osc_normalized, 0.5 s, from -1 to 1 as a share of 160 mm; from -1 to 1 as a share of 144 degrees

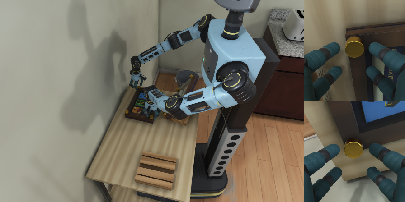R 495 -382 64, 4 -3 -100, 57 82 0, 36, tips 18 -26 131, 19 26 131, -19 26 131, -19 -26 131. L 384 -94 64, -2 -4 -100, 91 -42 0, 36, tips 19 26 131, 19 -26 131, -19 -25 131, -19 25 131. Base. Camera 386 748 1089, 0 -68 -73, -100 2 -2

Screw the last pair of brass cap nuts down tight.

[-0.034, 0.115, -0.009, 0.000, -0.001, 0.446, 0.34, 0.000, 0.000, 0.000, 0.000, 0.000, 0.000, 0.000, 0.000, 0.000, 0.000, 0.000, 0.000, 0.113, 0.048, -0.007, -0.001, 0.000, 0.440, 0.35, 0.000, 0.000, 0.000, 0.000, 0.000, 0.000, 0.000, 0.000, 0.000, 0.000, 0.000, 0.000, 0.000, 0.000, 0.000]
